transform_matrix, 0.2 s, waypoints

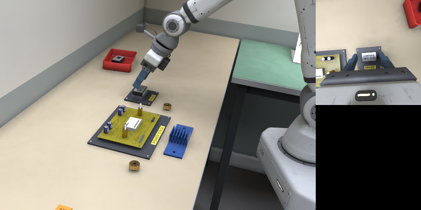R 564 -206 62, 41 -14 -90, -34 -94 -1, 67. Base. Camera 620 831 540, -10 -87 -48, -99 6 9
matrix: 0.848 -0.339 0.406 0.564 -0.309 -0.941 -0.141 -0.206 0.430 -0.006 -0.903 0.062; gripper: 0.067
base: 0.000 0.000 0.000

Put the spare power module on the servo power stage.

matrix: 0.849 -0.339 0.406 0.563 -0.308 -0.941 -0.141 -0.207 0.430 -0.005 -0.903 0.056
